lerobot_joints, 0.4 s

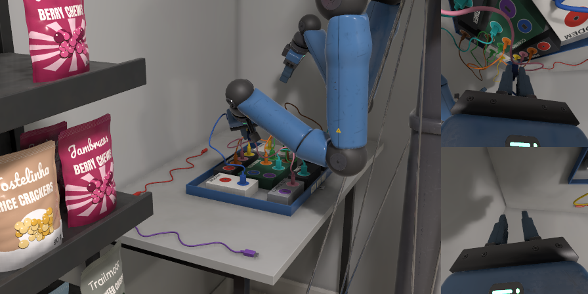R joints 28 7 132 0 -108 -34, 460 -422 1045, 45 -25 -85, -3 96 -29, 32. L joints -6 -11 129 41 -94 -39, 388 34 968, 21 -68 -70, 86 46 -20, 14. Torso joints 712. Base. Camera -293 1459 1468, 45 -83 -33, -88 -48 -1
{"right_j1.pos": 28.5, "right_j2.pos": 7.0, "right_j3.pos": 132.2, "right_j4.pos": -0.2, "right_j5.pos": -107.9, "right_j6.pos": -34.3, "right_grip.pos": 34, "left_j1.pos": -6.4, "left_j2.pos": -11.4, "left_j3.pos": 128.6, "left_j4.pos": 41.0, "left_j5.pos": -94.1, "left_j6.pos": -39.1, "left_grip.pos": 15, "t1.pos": 711.9, "forward.pos": 0.0, "left.pos": 0.0, "turn_left.pos": 0.0}

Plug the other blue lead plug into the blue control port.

{"right_j1.pos": 28.5, "right_j2.pos": 6.9, "right_j3.pos": 132.2, "right_j4.pos": -0.2, "right_j5.pos": -107.9, "right_j6.pos": -34.3, "right_grip.pos": 34, "left_j1.pos": -9.3, "left_j2.pos": -8.0, "left_j3.pos": 119.7, "left_j4.pos": 37.2, "left_j5.pos": -99.1, "left_j6.pos": -63.7, "left_grip.pos": 0, "t1.pos": 711.9, "forward.pos": 0.0, "left.pos": -0.1, "turn_left.pos": 0.0}
